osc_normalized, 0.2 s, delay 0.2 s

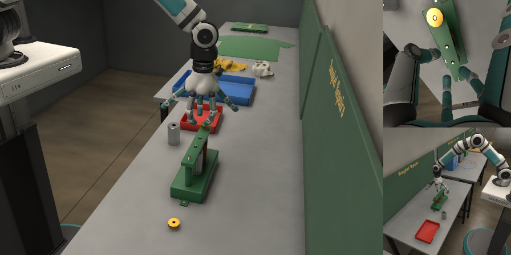R 603 207 220, 0 -1 -100, 41 -91 1, 46, tips 0 -31 147, 111 -36 131, 18 25 147, -18 25 146, -113 -37 129. Base. Camera 909 -592 676, -33 80 -50, 92 40 3

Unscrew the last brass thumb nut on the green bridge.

[-0.021, 0.164, -0.122, 0.011, 0.001, -0.503, 0.49, 0.000, 0.024, 0.000, 0.000, 0.000, 0.000, -0.015, -0.017, 0.000, 0.012, -0.020, 0.000, 0.000, 0.000, 0.000, 0.000, 0.000, 0.000]
